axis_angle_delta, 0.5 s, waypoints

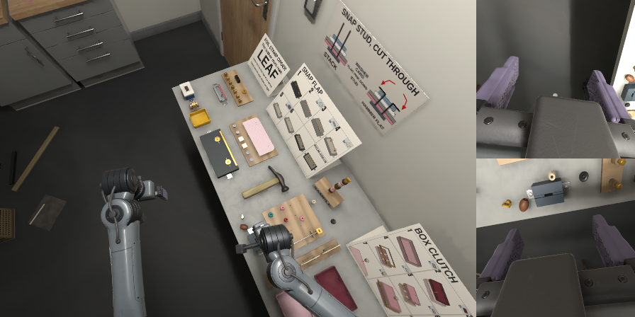R 217 -97 200, -1 5 -100, -97 -26 0, 94. L 420 260 264, 0 0 -100, 0 -100 0, 94. Base. Camera 215 -9 1043, 36 -6 -93, -17 -99 0

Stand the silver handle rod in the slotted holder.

right position: -1.1 -9.1 -7.4; rotation: -0.97 -0.25 0.02 18.5; gripper: 5.4
left position: 0.0 0.0 0.0
base: 0.0 0.0 0.0
